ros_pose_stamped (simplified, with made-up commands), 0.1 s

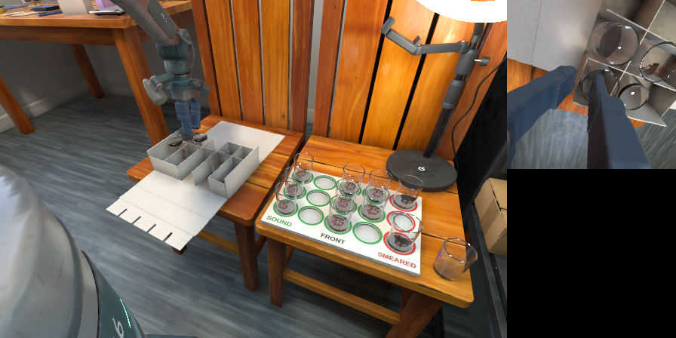R 365 622 489, -8 -7 -99, -78 -61 10, 22. Base. Camera 249 -139 901, 31 72 -62, 90 -44 -7
pose: {position: {x: 0.3652, y: 0.6222, z: 0.4890}, orientation: {x: 0.897, y: -0.438, z: -0.022, w: 0.047}}
gripper: {position: 0.0216}
base: {forward: 0.0000, left: 0.0000, turn_left: 0.000}

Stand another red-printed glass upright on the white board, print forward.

pose: {position: {x: 0.3676, y: 0.6231, z: 0.4792}, orientation: {x: 0.898, y: -0.438, z: -0.022, w: 0.046}}
